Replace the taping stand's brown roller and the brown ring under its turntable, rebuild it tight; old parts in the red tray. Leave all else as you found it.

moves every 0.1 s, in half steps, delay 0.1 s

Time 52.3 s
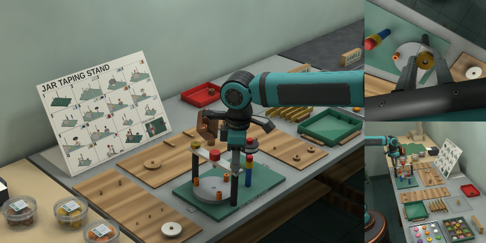C528 R536716585500600500498500400029

R501498498500352500500
R501498498500350500500
R501498498500348500500
R501498498500346500500
R501498498500346500500
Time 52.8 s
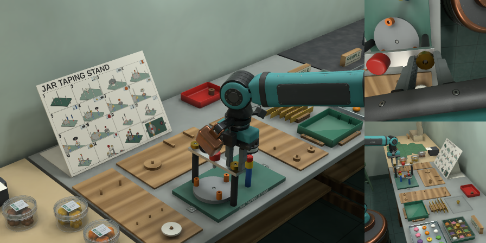C528 R536716585500600500584500445029

R501498498500346500500
R501498498500346500500
R501498498500346500500
R502498499500370500500
R502498499500416500500
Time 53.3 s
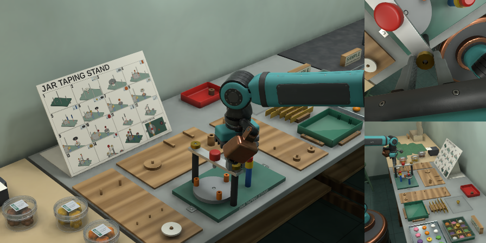C528 R536716585500600500589500545029

R502498499500458500500
hold
hold
hold
hold
R502498499500500500510
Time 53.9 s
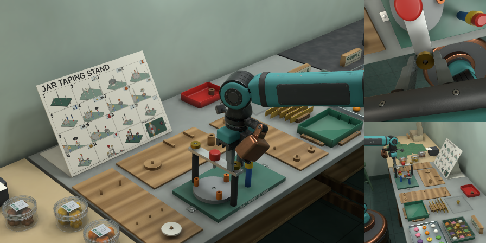C528 R536716585500600500574500567029

R502498499500500500508
hold
hold
R501498498500526500500
R501498498500570500500
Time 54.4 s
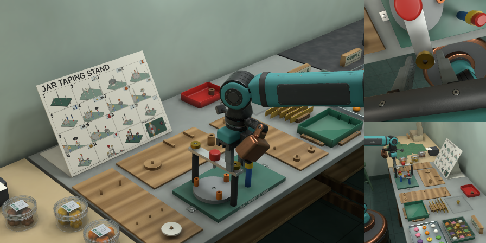C528 R536716585500600500574500567037

R501498498500612500500
R502498499500638500500
R502498501499648502500
R502498501499652502500
R502498501499654502500
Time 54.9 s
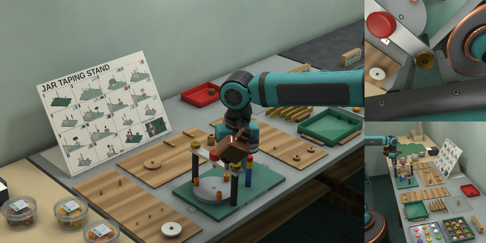C528 R536716584500600500600500506037

R501498498500654500500
R501498498500654500500
R501498498500652500500
R502498499500650500500
R502498499500648500500
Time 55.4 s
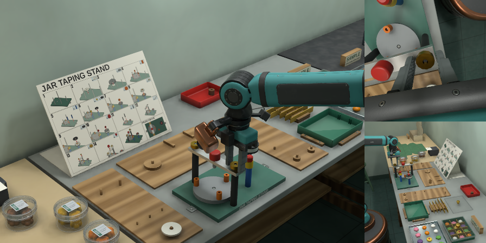C528 R536716584500600500555500417037

R502498499502646501500
R502498501502646501500
R502498501502646501500
R502498501500646500500
R501498498500646500500
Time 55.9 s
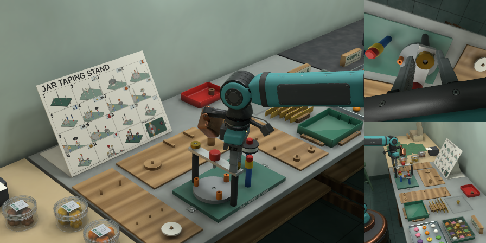C528 R536716585500600500460500408037

R501498498500646500500
R501498498500648500500
R502498499500650500500
R502498499500652500500
R502498499500652500500
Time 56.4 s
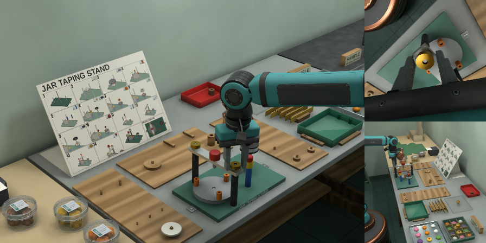C528 R536716584500600500401500484037

R502498501500652500500
R500498500500654500500
R500498500501654498500
R501498498500654500500
R502498499500646500500
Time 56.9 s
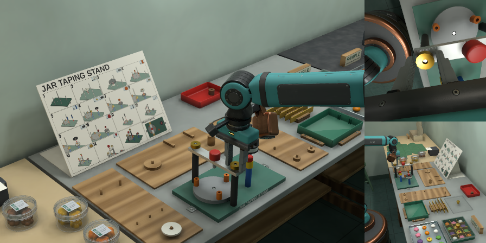C528 R536716585500600500429500570037

R502498499500608500500
hold
R502500501498526499500
R502498499500508500463
R502498499
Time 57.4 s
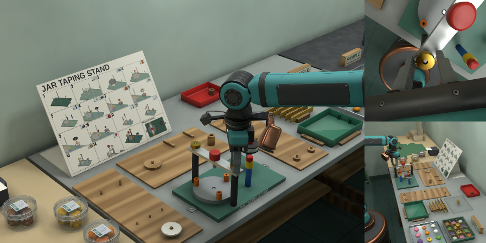C528 R536716585501600500499500600037

R502498499500500500500
hold
R502498499500492500500
R502498499500454500500
R502498499500408500500
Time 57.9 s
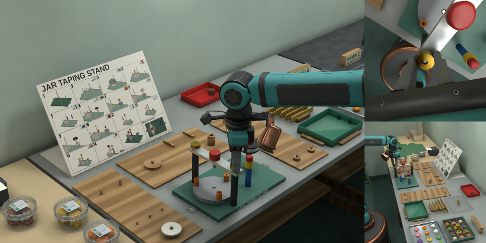C528 R536716585501600500498500600029

R502498499500372500500
R502498499500354500500
R502498499500348500500
R502498499500346500500
R502498499500346500500
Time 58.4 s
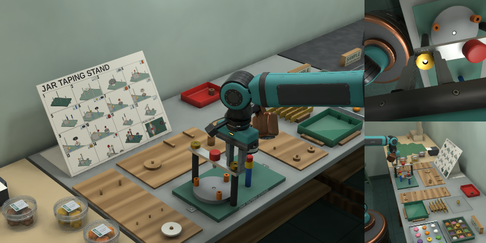C528 R536716585500600500429500571029

R502498499500346500500
R501498498500348500500
R501498498500350500500
R501498498500352500500
R502498499500352500500
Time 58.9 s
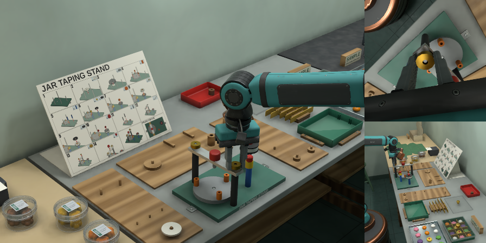C528 R536716585500600500403500475029

R502498499500354500500
R502498499500354500500
R502498499500354500500
R501498498500352500500
R501498498500352500500
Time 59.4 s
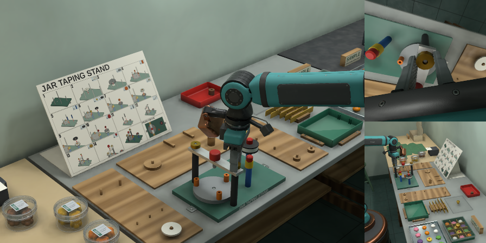C528 R536716585499600500478500403029

R501498498500352500500
R501498498500352500500
R502498499500350500500
R502498499500348500500
R502498499500348500500
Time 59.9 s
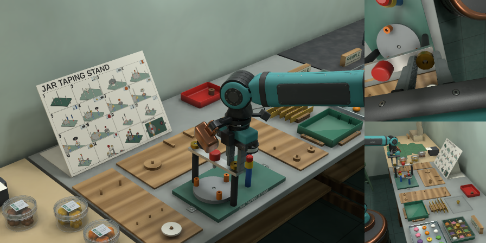C528 R536716585500600500571500429029

R502498499500346500500
R502498499500346500500
R502498499500346500500
R502498499500346500500
R502498499500370500500
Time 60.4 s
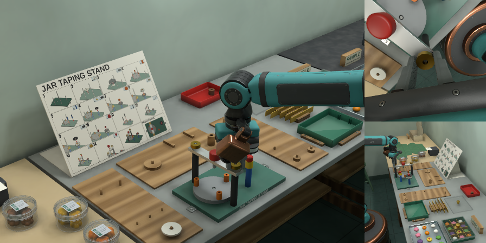C528 R536716585500600500599500515029

R501498498500414500500
hold
hold
hold
hold
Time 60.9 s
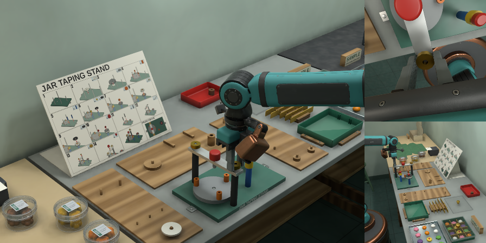C528 R536716585501600500574500567029

hold
R502498499500500500510
R502498499500500500508
hold
hold
R500498500499526502500
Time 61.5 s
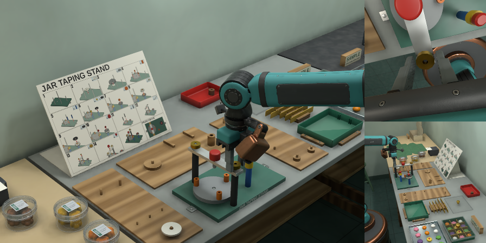C528 R536716584501600500574500567037

R500498500499570502500
R501498498500612500500
R502498499500638500500
R502498499500648500500
R502498499500652500500
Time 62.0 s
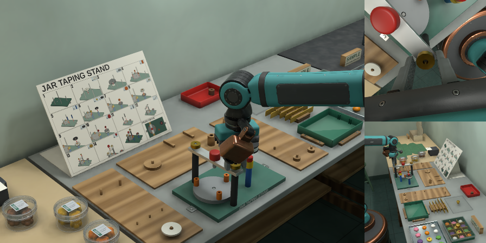C528 R536716584500600500599500516037

R502498499500654500500
R500498500500654500500
R500498500501654502500
R502498501501652502500
R502498499502650501500
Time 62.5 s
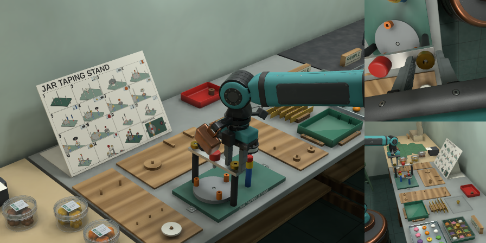C528 R536716585500600499571499430037

R502498499500648500500
R501498498500646500500
R501498498500646500500
R502498499500646500500
R502498501502646501500
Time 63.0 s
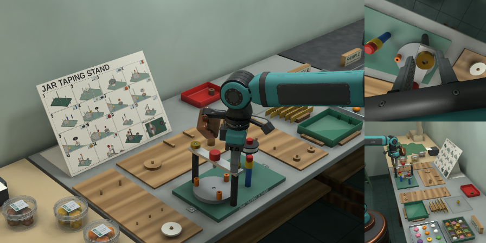C528 R536716584500600500469500405037

R502498501502646501500
R502498499502646501500
R501498498500648500500
R501498498500650500500
R500498500500652500500
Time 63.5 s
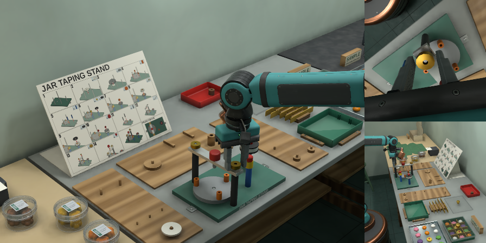C528 R536716584500600500403500474037

R502498501500652500500
R502498499500654500500
R502498499500654500500
R502498499500654500500
R502498499500654500500
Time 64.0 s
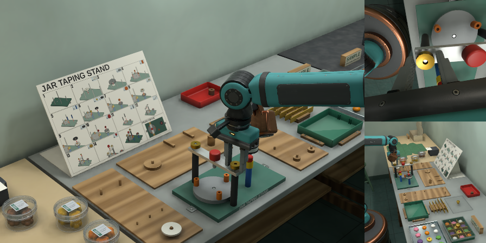C528 R536716584500600501429500570037

R502498499500646500500
R501498498500608500500
hold
hold
R502498501498508499464
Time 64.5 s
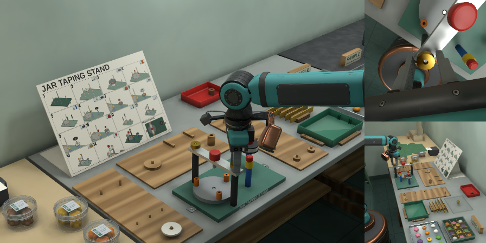C528 R536716584501600500498500600037

hold
hold
hold
R502498499500492500500
R502498499500454500500
R502498499500408500500
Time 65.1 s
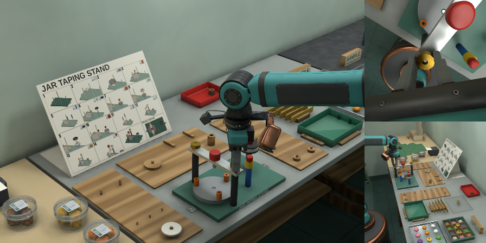C528 R536716585501600500499500600028

R501498498500372500500
R501498498500354500500
R501498498499348502500
R501498498499346502500
R501498498500346500500
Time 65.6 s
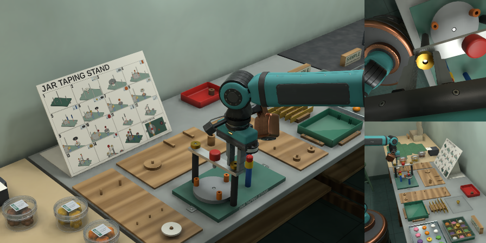C528 R536716585501600500429500571027

R501498498500346500500
R501498498500348500500
R501498498500350500500
R501498498500352500500
R502498499500354500500
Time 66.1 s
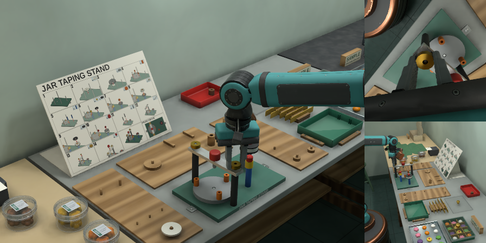C528 R536716585500600501403500475027

R502498499500354500500
R502498499500354500500
R502498499500352500500
R502498499500352500500
R502498499500354500500
